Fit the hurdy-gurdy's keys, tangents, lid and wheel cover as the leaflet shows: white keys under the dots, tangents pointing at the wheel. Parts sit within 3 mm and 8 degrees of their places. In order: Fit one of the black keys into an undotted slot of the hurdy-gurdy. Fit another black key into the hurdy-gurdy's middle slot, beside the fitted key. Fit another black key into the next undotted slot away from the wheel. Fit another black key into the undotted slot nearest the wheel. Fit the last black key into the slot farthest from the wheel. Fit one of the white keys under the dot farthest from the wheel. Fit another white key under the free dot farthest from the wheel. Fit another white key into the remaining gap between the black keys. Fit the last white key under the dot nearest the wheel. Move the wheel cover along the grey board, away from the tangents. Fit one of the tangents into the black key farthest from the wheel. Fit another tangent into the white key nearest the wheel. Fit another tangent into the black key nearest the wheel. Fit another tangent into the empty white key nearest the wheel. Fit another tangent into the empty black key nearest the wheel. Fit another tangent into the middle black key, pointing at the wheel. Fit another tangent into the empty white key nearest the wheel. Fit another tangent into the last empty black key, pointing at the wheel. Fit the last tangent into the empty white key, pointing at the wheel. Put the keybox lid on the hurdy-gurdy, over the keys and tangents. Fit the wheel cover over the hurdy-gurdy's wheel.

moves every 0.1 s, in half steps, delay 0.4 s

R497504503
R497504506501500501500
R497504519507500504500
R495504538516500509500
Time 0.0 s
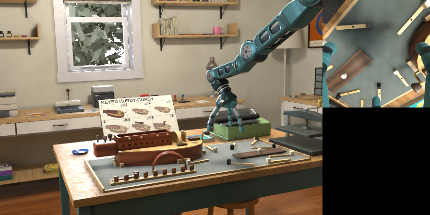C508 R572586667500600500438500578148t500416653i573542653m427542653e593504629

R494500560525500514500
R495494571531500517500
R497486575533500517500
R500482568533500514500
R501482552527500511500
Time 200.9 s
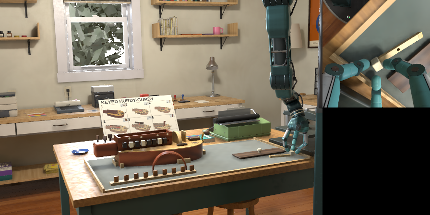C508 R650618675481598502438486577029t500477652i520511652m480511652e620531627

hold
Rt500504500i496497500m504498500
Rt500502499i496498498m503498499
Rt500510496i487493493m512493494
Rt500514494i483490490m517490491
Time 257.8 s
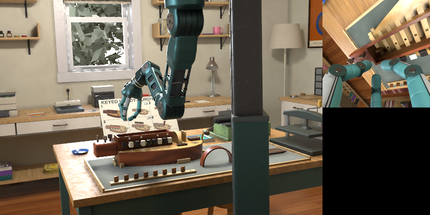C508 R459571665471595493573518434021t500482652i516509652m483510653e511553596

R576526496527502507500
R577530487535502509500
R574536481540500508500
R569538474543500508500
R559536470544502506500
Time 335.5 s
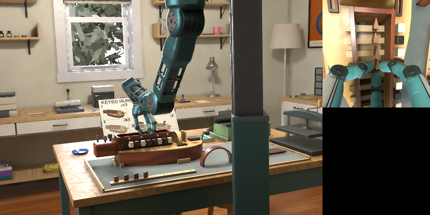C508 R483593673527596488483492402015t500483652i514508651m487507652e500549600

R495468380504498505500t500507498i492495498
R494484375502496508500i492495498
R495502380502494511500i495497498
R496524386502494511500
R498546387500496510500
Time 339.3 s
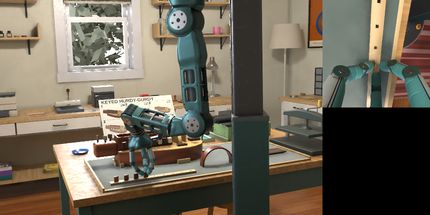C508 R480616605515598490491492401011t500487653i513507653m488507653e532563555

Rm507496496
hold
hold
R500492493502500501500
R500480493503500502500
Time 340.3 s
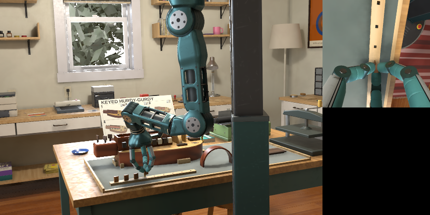C508 R480613605513599492491493401005t500489651i510506651m491505651e532562555

R499412502507500505500t500507497i491495495m509495495
R497424518504502501500t500508496i490494494m511494494
R497440537503502495500i490494494
R495460557501502491500t500508496i490494494
R495476574501504491500t500507497i492495495m509495495
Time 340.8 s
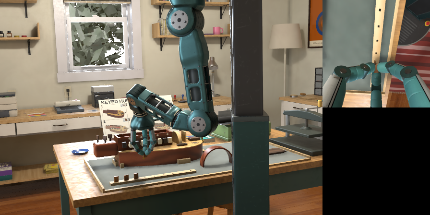C508 R480594606504600501492502400005t500489651i510506651m491505651e536562553

R495488596499504487500t500505498i494496497m507496497
R494496615499504484500t500506497i493495496m508495496
R492500624493504483500t500508496i491494495m510494494
R493502626490504483500t500509496i490493494m511493493
R493498626493504485500
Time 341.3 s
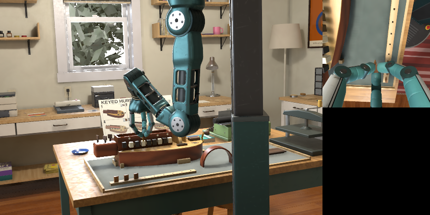C508 R479581621508600503489504401005t500489651i509505651m491505651e521563561

R493492619497504491500
R494490600
R495494577
R497506547506500502500
R496516524
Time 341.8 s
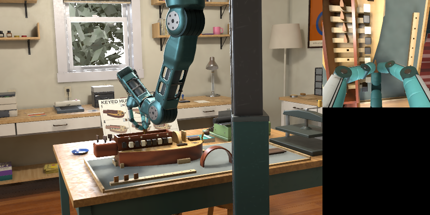C508 R477580656523597494486497401004t500490652i509505651m491505652e502556586

R495518511505500503500t500507496i492495495m509495495
R494510505503498502500t500505497i494496497m507496496
R494496505505500503500i494496497
Ri494496497
Ri494495496
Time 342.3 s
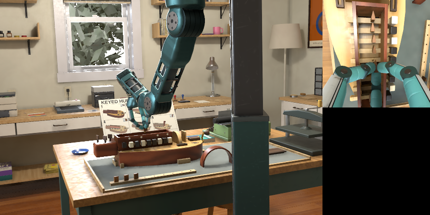C508 R477585671526596491485495401004t500490652i509505651m491505652e498548599

R495476507
hold
R495486511510498507500t500506497i494495497
R494494513509498508500i494495497
R494490513i494495497
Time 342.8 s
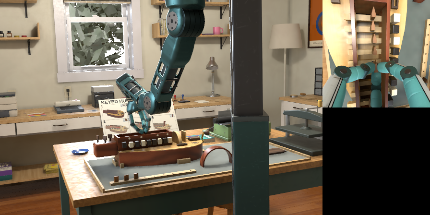C508 R477588671528595488485492402005t500489651i509505651m491505652e497548599

Ri494495496
Ri494495496m506496496
Ri494495496
Ri495495496
Ri495495496m507496496
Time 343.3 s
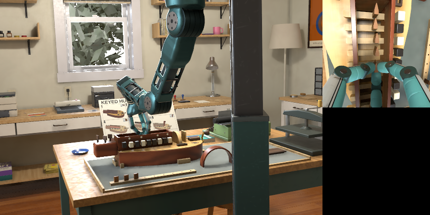C508 R477592671527595487486491401005t500489651i510505651m491505652e498548599

R494470513i495495497
R495468514i495495497
R495466514i495495497
Ri494495496
Ri495495496
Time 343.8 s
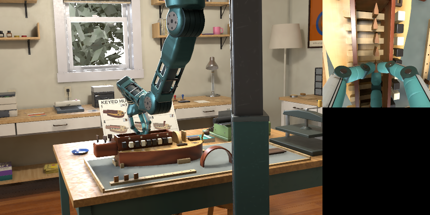C508 R477592671527595487485491401005t500489651i510505651m491505651e498548599

R492470512i495495497
Ri495495497
R490472510i495495497
R492474509i495495497
R492474509i495495497
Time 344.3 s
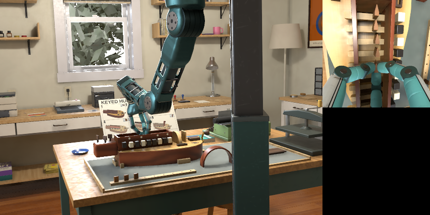C508 R477592671527595487485491401005t500489651i510506651m491505651e498548599

R493476510i495495497
R492478512i495495497
R494476513i495494497m506496497
Ri495494497
R492472512i495494497
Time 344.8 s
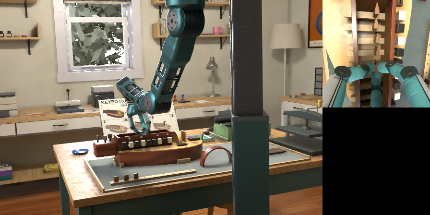C508 R477592671527595487486491401005t500489651i510506651m491505651e498548599

R492470512i495494497
Ri495494497
Rt500504498i497496498m504497498
Rt500501499i499499499m501499499
R494470513t500499500i501500500m499500500
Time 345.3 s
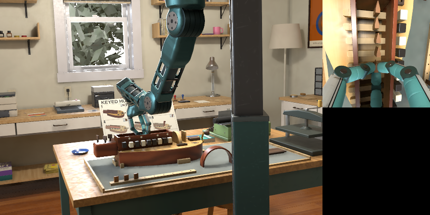C508 R477594671527595487485491402005t500489651i510506651m491505652e498548599

Rt500498500i501501500m499501500
R493470514t500498500i502501500m498501500
Rt500497500i503501500m498501500
Rt500496501
Rt500495501i503502501
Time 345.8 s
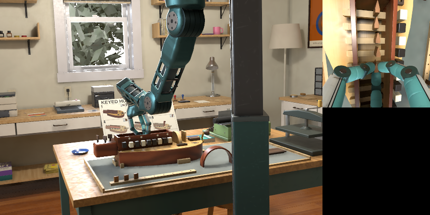C508 R477594671527595487486491401007t500489651i511506651m490506652e498548599

Ri504502501
Rt500494502
Rt500493503i505503502
R493468514
R493466514t500492503
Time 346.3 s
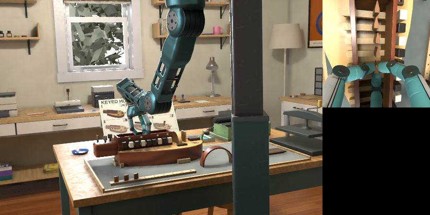C508 R477594671527595487486491401009t500488650i511506650m488507652e498548599

Ri506503503
R491468516t500493502i506504503
hold
Ri507504502
R493466514t500492502i508505502m498501499
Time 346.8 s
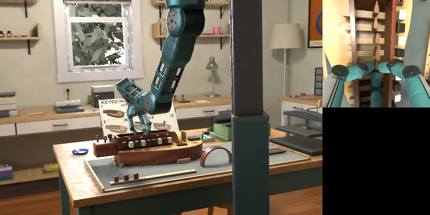C508 R477593671527595487486491401011t500486651i511506650m488507652e498548599

R492452512m498501500
R493444500i507504503
R492444473508500506500t500499500i505503502
R492450441507500505500t500504499i499500500m499501500
R490456408507500505500i497498499m498501500
R491466387504498505500
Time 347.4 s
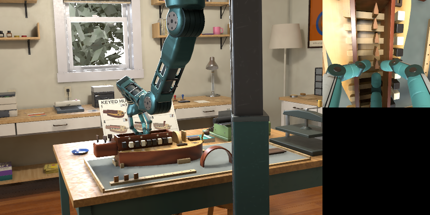C508 R477591671527595487485491401021t500479653i517510652m486508652e498548599

R490482381503498507500
R488498380502496511500
R489522378502496511500t500499500
R490546377500496510500
R492568378500496510500
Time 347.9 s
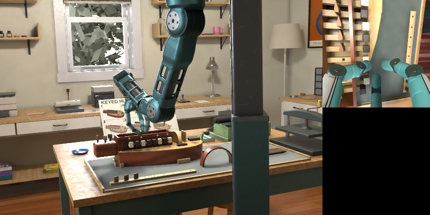C508 R476584648526596488486491401020t500482652i517510652m484509652e500554588

R492576385500496510500
R493576398
R494570413498498503500
R495558441
R498542464499500502500
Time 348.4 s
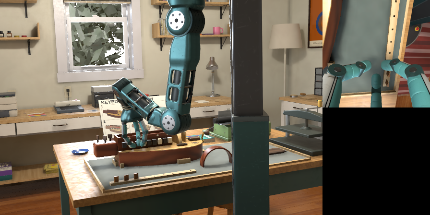C508 R473594618517598491491493401021t500481652i517510652m484509652e513562566

R500522483
R500508490
hold
hold
hold
